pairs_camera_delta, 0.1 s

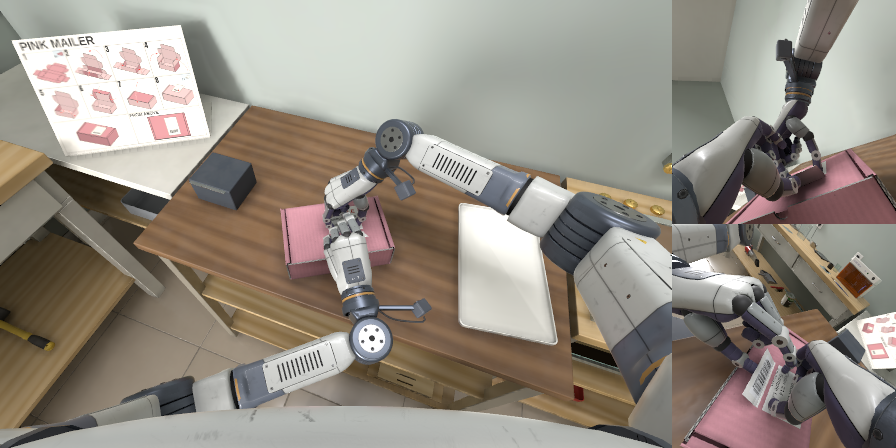R 19 -1 704, 2 63 77, -98 15 -10, 27, tips 15 18 124, 15 75 125, 6 43 75, -10 40 66, -22 39 59. L 26 14 653, -12 -44 89, 18 87 46, 30, tips 15 -15 125, 15 -78 126, 6 -43 74, -10 -40 66, -22 -39 60. Base. Head 0 55. Camera 657, 0 -58 -81

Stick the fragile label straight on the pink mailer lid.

R: position x=+1 y=+2 z=+3 rotation rx=-0.1 ry=+0.2 rz=-0.1 grip=+1 thumb thumb_x=+0 thumb_y=-1 thumb_z=+0 index index_x=+0 index_y=+1 index_z=+0 middle middle_x=+0 middle_y=+0 middle_z=+0 ring ring_x=+0 ring_y=+0 ring_z=+0 little little_x=+0 little_y=+0 little_z=+0 | L: position x=+1 y=+3 z=-2 grip=-1 thumb thumb_x=+0 thumb_y=+0 thumb_z=+0 index index_x=+0 index_y=+0 index_z=+0 middle middle_x=+0 middle_y=+0 middle_z=+0 ring ring_x=+0 ring_y=+0 ring_z=+0 little little_x=+0 little_y=+0 little_z=+0 | base forward=+0 left=+0 turn_left=+0.0
